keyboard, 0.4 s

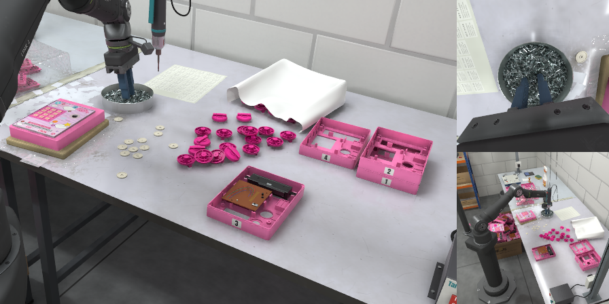R -231 582 1288, 14 99 -4, -25 0 -97, 20. Camera 1364, 4 50 86, 100 -8 0

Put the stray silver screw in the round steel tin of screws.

> a4 r36 s5
